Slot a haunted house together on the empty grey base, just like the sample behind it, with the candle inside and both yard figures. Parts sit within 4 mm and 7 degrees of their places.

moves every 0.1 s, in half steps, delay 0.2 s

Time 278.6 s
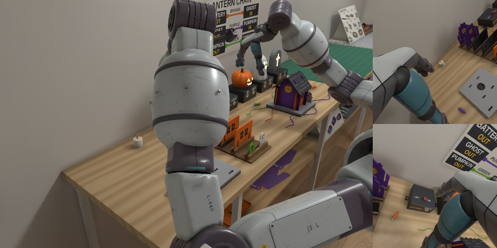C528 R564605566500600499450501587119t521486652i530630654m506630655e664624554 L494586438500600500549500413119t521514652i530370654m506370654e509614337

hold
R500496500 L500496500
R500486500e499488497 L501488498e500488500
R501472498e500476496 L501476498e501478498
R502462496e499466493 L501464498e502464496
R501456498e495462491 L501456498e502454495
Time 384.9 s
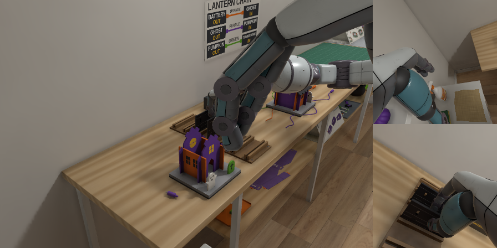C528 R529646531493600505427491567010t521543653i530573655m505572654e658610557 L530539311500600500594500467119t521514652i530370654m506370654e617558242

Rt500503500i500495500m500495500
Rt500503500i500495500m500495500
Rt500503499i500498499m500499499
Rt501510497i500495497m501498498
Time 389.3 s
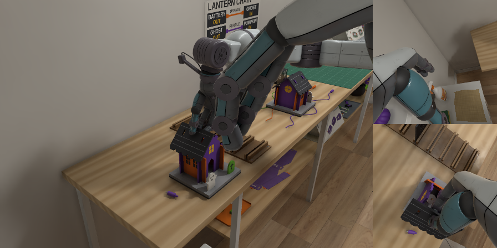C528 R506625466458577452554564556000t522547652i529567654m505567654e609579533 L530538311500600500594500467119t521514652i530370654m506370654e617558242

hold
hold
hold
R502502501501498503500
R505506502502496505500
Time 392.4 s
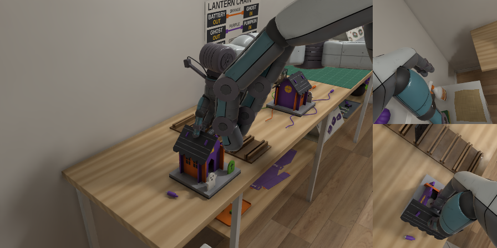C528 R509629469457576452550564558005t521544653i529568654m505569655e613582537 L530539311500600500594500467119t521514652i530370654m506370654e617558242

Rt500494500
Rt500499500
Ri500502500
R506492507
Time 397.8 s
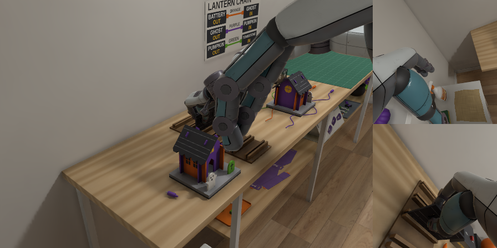C528 R512650535520591537424491564007t521542653i529571655m506567655e622567546 L530539311500600500594500467119t521514652i530370654m506370654e617558242

Rt501511496i500494497m500497497
Rt502517494i500491496m500494496
R500490500t502518493i500490495m501493496e496488498
R500470500t502517494i500489496m501492497
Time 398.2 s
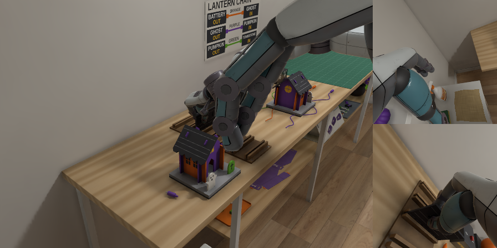C528 R512650535520591537424491564002t521545653i529566654m506567655e622567546 L530539311500600500594500467119t521514652i530370654m506370654e617558242

R504450500498500504500
R513440499491500509500
R521446498482500516500
R528464497476500520500e564490544
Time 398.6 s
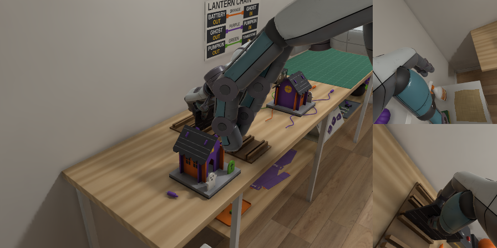C528 R513643535518592536424490564000t522546653i530566654m506566655e626563549 L530539311500600500594500467119t521514652i530370654m506370654e617558242

R530480496472500523500e570500544
R530486496472502525500e574512544
R528488495472502525500e576514541
R531494494472500523500e576516536
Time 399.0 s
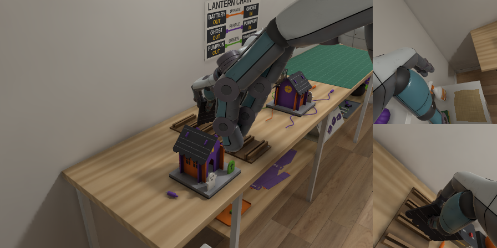C528 R518635534503598518426490566000t522546653i530566654m506565655e641562558 L530538311500600500594500467119t521514652i530370654m506370654e617558242

R531492494472500525500e577516534
R531498494472500525500
R531498494472500523500
R528492495472500525500
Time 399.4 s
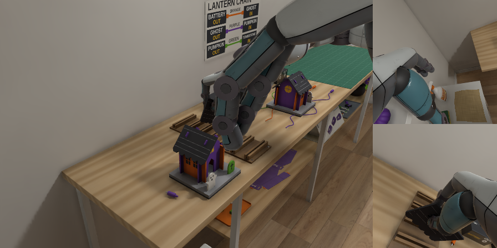C528 R523633531487599501428490569000t522546653i530566654m506565655e653565564 L530539311500600500594500467119t521514652i530370654m506370654e617558242

R531500494472500525500
R532502492472500525500
R532500492472500525500
R533502491472500525500e572516510
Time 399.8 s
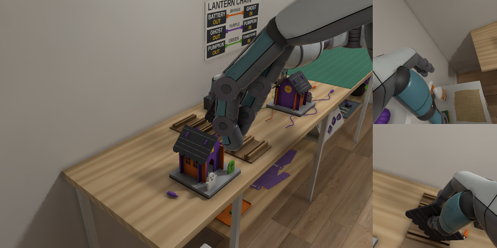C528 R529632529468592478430492571000t522546653i530566654m506565655e673571570 L530539311500600500594500467119t521514652i530370654m506370654e617558242

R534504489472500525500e565510507
R534506489473500525500e566516505
R534510487474500524500
R534510487472500525500
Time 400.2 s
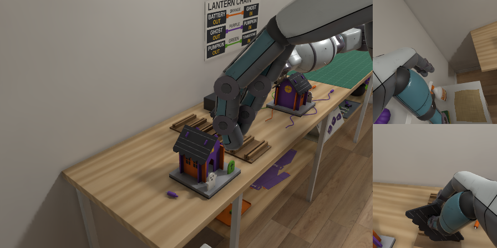C528 R536631526452578461432494573000t522546653i530566654m506565655e688575572 L530539311500600500594500467119t521514652i530370654m506370654e617558242

R538514484472500525500
R539518482472500525500
R537522481474498524500
R534530482475498522500
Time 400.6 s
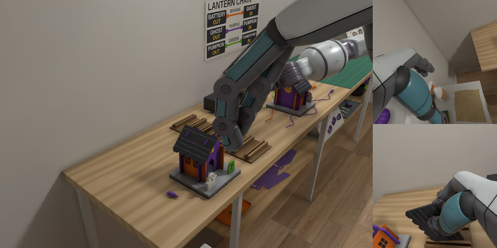C528 R543633522439559447433497574000t522546653i530566654m506565654e700580571 L530539311500600500594500467119t521514652i530370654m506370654e617558242

R524532486482500516500e527532494
R511532494e509524495
R501522498497500503500e499514497
Re498506499
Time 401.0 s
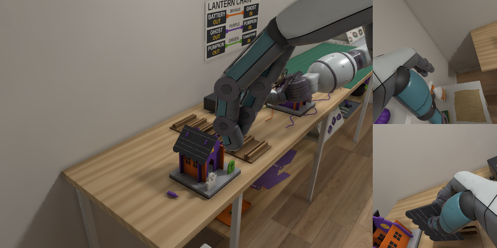C528 R549637518433543440433499574000t522546653i530566654m506565654e706586570 L531539311500600500594500467119t521514652i530370654m506370654e617558242

hold
R500500500
hold
R500504500502498501500
R500510500506496505500
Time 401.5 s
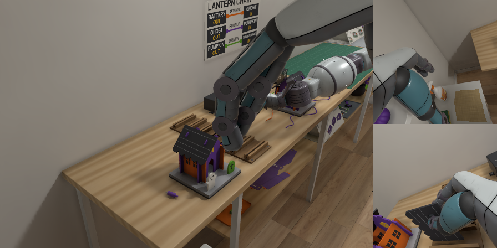C528 R549640518432541439433499574000t522546653i530566654m506565654e706587570 L530539311500600500594500467119t521514652i530370654m506370654e617558242

R501514498506496507500e507524494
R501514498e507524494
R500510500e503514497
R500504500e500504500
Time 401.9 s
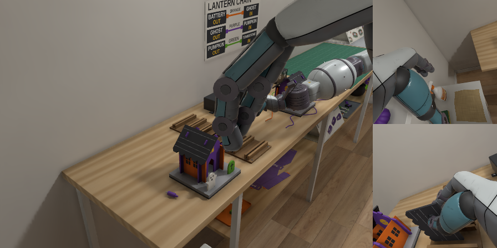C528 R549642518433541439431495572000t522546653i530566654m506565654e706590569 L530539311500600500594500467119t521514652i530370654m506370654e617558242

Rm500492496e500502500
hold
hold
Rt501509497i499495498m501496498
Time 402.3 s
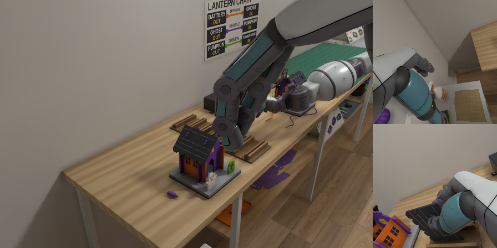C528 R549643518432541439431495572000t522546653i530566654m506565654e707592569 L530539311500600500594500467119t521514652i530370654m506370654e617558242

Rt500501500i500499500m501500500
Rt500499500i500501500m500501500
Rm500501500
Ri500501500m500501500
Rt500499500i500501500m500502500
Rt500496500i500505500m500505500
Rt500495500i500508500m500508500
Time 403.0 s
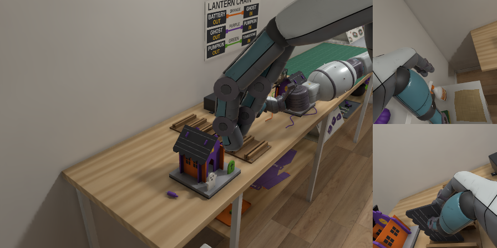C528 R549643518432541439431495572004t522543653i530568654m506567655e707592569 L530539311500600500594500467119t521514652i530370654m506370654e617558242

Rt500497500i500506500m500506500
Rt499500500
R498496499507500494500t500502500
R496490498517500486500t500502500e489476506
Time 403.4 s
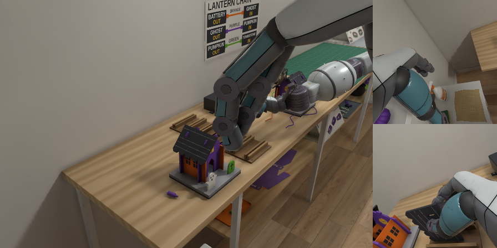C528 R549643518432541439431495572015t522539653i530575654m506574655e707592569 L530539311500600500594500467119t521514652i530370654m506370654e617558242

R495484498522500479500e482474505
R494488493527502475500e480478506
R495486491527502473500e469474506
R494488493527500473500
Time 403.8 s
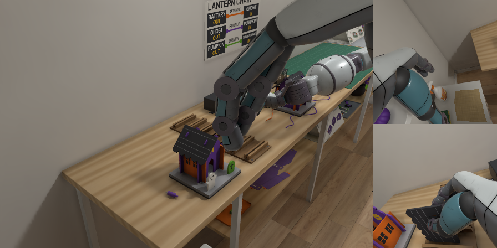C528 R548641518439558447431493572014t522541653i530575654m506575655e703587570 L530539311500600500594500467119t521514652i530370654m506370654e617558242

R494484493529500474500
R494486493529500474500
R493486492527500473500
R493488492527502473500
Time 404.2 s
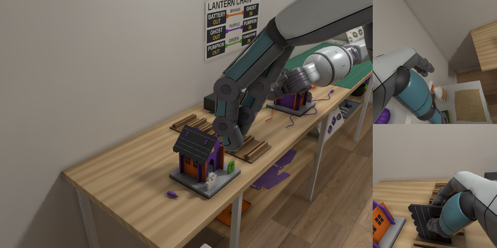C528 R548639517452579461429492570014t522541653i530575654m506575655e695583571 L530539311500600500594500467119t521514652i530370654m506370654e617558242

R491486490528502475500
R491486490528502475500
R491486491527502473500e423488490
R491488491527502473500e422482489
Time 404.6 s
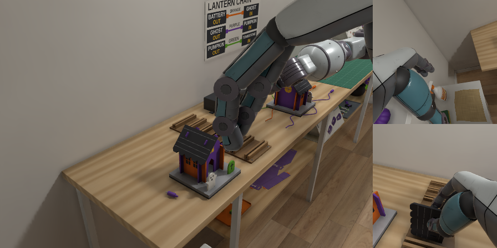C528 R547637516468593479428491569014t522541653i530575654m506575655e682582570 L530539311500600500594500467119t521514652i530370654m506370654e617558242

R489488491529502474500
R488490492529502474500
R490490493525502478500
R495496496514500489500
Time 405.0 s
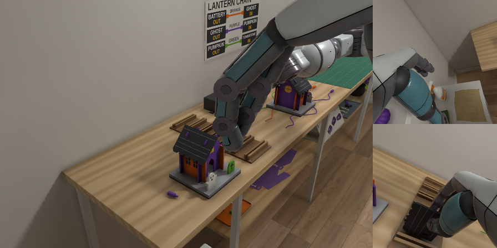C528 R547636515485599497427491568014t522541653i530575654m506575655e670579568 L530539311500600500594500467119t521514652i530370654m506370654e617558242

R498498499
hold
hold
Rt500503500i500498500m500497500
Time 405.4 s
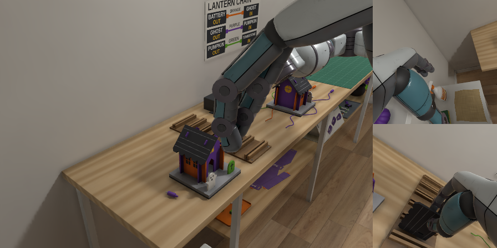C528 R546635514493600506427491567014t522541653i530575654m506575655e661578566 L530539311500600500594500467119t521514652i530370654m506370654e617558242

Rt500505500i500496500m500495500
Ri500496500m500495500
Rt500504500i500496500m500495500
Rt500504500i500495500m500495500
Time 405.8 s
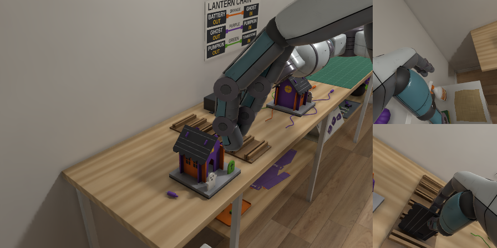C528 R546635514493600506427491567006t522545653i530571654m506570655e661578566 L530539311500600500594500467119t521514652i530370654m506370654e617558242

Rt500499500m500499500
Rt500502499i499499499m500499499
Rt500510497i499496498m500497498
Rt501518494i499492496m500494497
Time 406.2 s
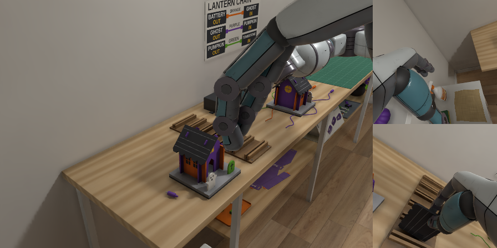C528 R546635514493600506427491567003t522545654i530568655m506568655e661578566 L530539311500600500594500467119t521514652i530370654m506370654e617558242

Rt502519493i500489496m500493497
R500492500
R499472502
R499454497503498499500e496476500
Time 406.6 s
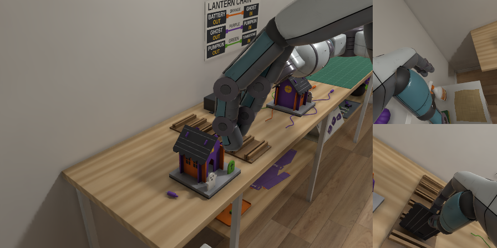C528 R546634514493600506427491567000t522548653i530568654m505567654e661578566 L530539311500600500594500467119t521514652i530370654m506370654e617558242

R499448488511490496500
R498452479518482493500
R498468475524478491500
R497480472526476490500
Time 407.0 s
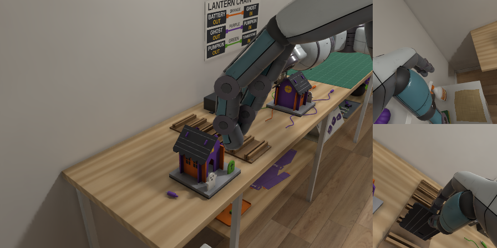C528 R546626513494599511423489563000t522548653i530568654m505567654e660574566 L531538311500600500594500467119t521514652i530370654m506370654e617558242

R497488472526474490500
R498490475526474490500e472480490
R501492474525476489500e472480490
R500492471525476489500e474484490
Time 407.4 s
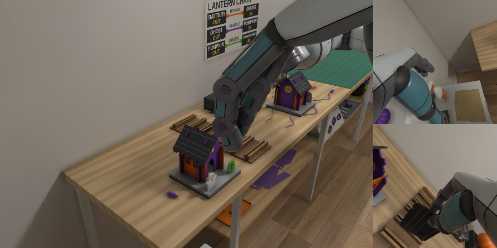C528 R546621508497596529412484544000t522548653i530568654m505567654e653571564 L530539311500600500594500467119t521514652i530370654m506370654e617558242

R500494471525474489500e474484489
R499496473526476490500e473484488
R501498474526476490500e474486489
R501496474524474491500e479486488
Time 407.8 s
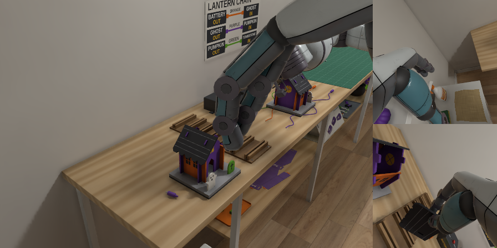C528 R546619503497587549403485521000t522548653i530568654m505567654e646566561 L530539311500600500594500467119t521514652i530370654m506370654e617558242

R501496474524474491500e481484489
R501498474526476490500
R498498475526476490500
R498500475525476489500
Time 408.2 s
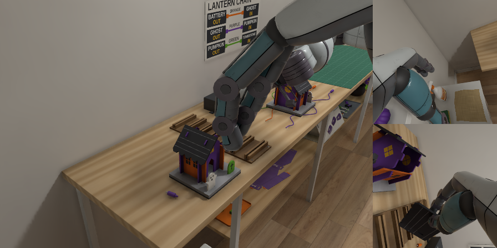C528 R546618498492577564401490499000t522548653i530568654m505567654e641562558 L531538311500600500594500467119t521514652i530370654m506370654e617558242

R500500476525476489500
R500500476526474492500
R500502476526474492500t501517494e482480487
R497502477524476491500
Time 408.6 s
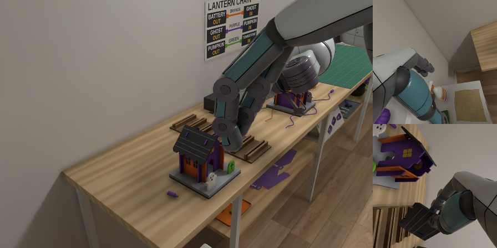C528 R545618493483564575402499479000t522548653i530568654m505567654e636560556 L530539311500600500594500467119t521514652i530370654m506370654e617558242

R497502477525476489500
R497504477526474490500
R496506479526474492500
R496506479524476491500e485480489
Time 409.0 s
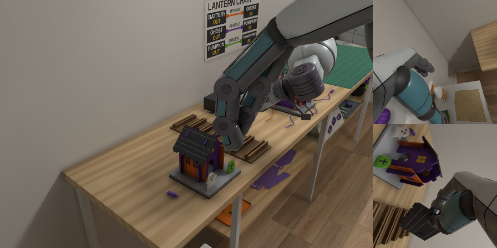C528 R544618488472550582408512462000t522548653i530568654m505567654e632556553 L530539311500600500594500467119t521514652i530370654m506370654e617558242

R496506479526476492500e482478486
R496506480526474492500
R494508480525474489500
R494510480525474489500
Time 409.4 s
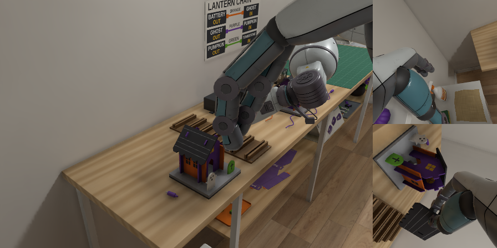C528 R543619484460537584417524450000t522548653i530568654m505567655e630553551 L530539311500600500594500467119t521514652i530370654m506370654e617558242

R493510482526474492500
R494510484526476492500e488480488
R493510482526476492500e485476485
R492510479526474492500
